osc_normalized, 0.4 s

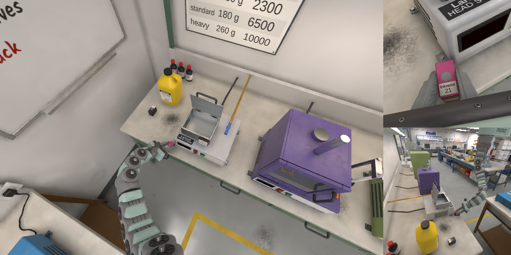R 543 306 36, 69 -23 -68, -31 -95 0, 31. Camera 278 28 945, 42 21 -88, 44 -90 0

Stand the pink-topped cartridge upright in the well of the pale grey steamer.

[0.005, -0.018, 0.340, 0.000, 0.000, 0.000, 1.00]
